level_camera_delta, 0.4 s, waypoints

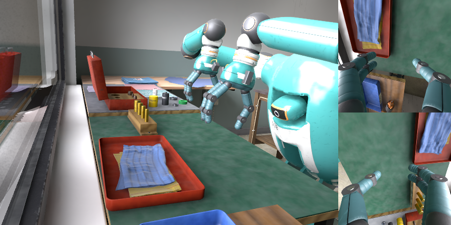R 120 171 895, -13 99 -5, -95 -14 -29, 60, tips 0 -39 145, 12 38 147, -12 38 146. L 148 174 627, -25 97 -7, 92 26 30, 80, tips 0 49 145, 12 -48 147, -12 -48 147. Base. Camera 349, 1 25 97, 100 -6 0

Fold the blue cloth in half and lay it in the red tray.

R514495516502500497501t500499500i500500500m500500500 L500500500500500501501t500500500i500500500m500500500 B500500500
